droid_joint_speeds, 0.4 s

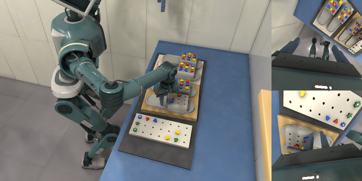R joints 110 63 -115 105 -83 81 -63, 441 -323 112, 0 1 -100, -98 -21 0, 23. L joints 141 23 -125 72 -44 97 -143, 485 167 383, 0 0 -100, 0 -100 0, 110. Torso joints 343. Base. Camera 242 -1096 971, 5 71 -70, 100 -9 -1

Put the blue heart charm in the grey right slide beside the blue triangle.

[-0.19, 0.42, -0.07, 0.29, -0.30, -0.15, -1.33, 0.79, 0.00, 0.00, 0.00, 0.00, 0.00, 0.00, 0.00, 0.00, 0.000, 0.000, 0.000, 0.000]
